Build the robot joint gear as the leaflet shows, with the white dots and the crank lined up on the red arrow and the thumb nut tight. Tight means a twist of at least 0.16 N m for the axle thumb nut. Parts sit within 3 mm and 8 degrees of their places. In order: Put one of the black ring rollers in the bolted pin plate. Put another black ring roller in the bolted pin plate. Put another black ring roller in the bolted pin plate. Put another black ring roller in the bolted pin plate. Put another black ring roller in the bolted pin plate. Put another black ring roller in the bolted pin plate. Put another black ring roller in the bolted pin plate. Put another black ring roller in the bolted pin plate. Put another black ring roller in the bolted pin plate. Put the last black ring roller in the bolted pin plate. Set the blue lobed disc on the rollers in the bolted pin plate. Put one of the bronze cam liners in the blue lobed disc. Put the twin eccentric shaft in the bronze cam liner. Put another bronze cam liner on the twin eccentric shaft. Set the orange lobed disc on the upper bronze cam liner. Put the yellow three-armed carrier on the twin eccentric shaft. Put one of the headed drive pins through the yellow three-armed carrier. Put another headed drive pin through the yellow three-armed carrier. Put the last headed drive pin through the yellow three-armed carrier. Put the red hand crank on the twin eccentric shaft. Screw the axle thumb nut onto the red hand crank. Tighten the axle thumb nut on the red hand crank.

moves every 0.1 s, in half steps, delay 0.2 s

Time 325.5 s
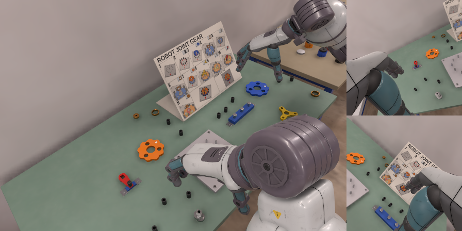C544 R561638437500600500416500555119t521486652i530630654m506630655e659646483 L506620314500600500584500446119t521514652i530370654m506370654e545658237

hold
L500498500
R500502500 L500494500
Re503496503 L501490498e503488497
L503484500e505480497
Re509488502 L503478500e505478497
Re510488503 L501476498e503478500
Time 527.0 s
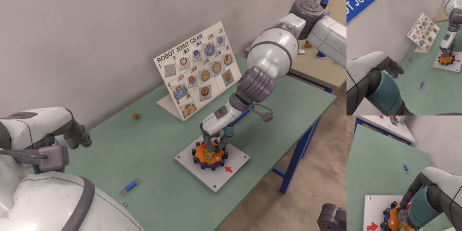C544 R520675385498600500401498483000t521543652i525571655m508555579e611618487 L450584304500600500508500400119t521514652i530370654m506370654e512614249

R500502500
hold
R503500500500502500500
R500502500503514505500
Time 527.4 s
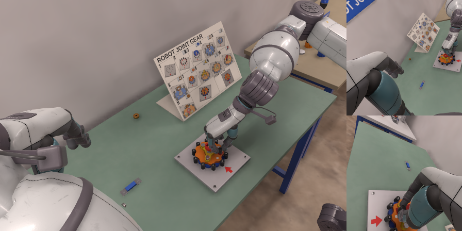C544 R521677385500600500401500483000t521543652i525571655m508555579e612619487 L449585304500600500508500400119t521514652i530370654m506370654e512614249

R497506500504524511500
R498506499502518510500
R500504500
R502506501
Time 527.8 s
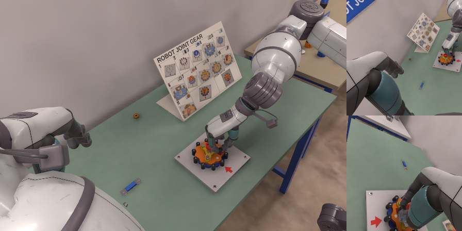C544 R521678385495600502400495494000t521543652i525571655m508555579e610618486 L449585304500600500508500400119t521514652i530370654m506370654e512614249

R500510500
R500510500
R500508500t506522492
R500506500
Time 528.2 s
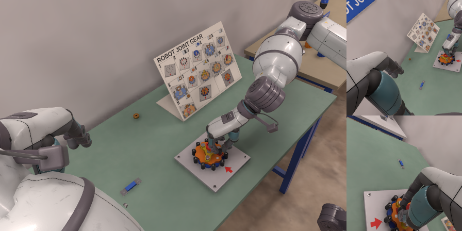C544 R521680385494600502400494495000t521543652i525571655m508555579e610619486 L449584304500600500508500400119t521514652i530370654m506370654e512614249

hold
hold
hold
R500500500499496502500
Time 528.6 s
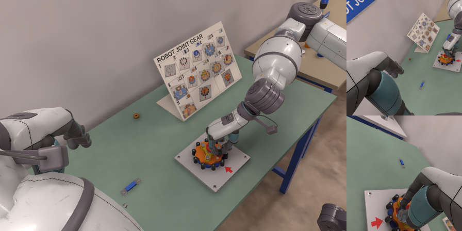C544 R521681385494600502400494495000t523543653i525571655m508555579e610620486 L449584304500600500508500400119t521514652i530370654m506370654e512614249

R500500500499494504500
R502504501499496504500
R502506501499498502500
R500508500
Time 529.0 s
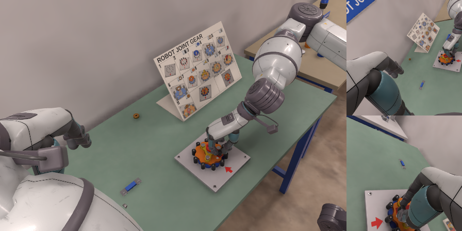C544 R521681385492600502401492492000t523543653i525571655m508555579e611621487 L449584304500600500508500400119t521514652i530370654m506370654e512614249

R500510500
hold
hold
hold
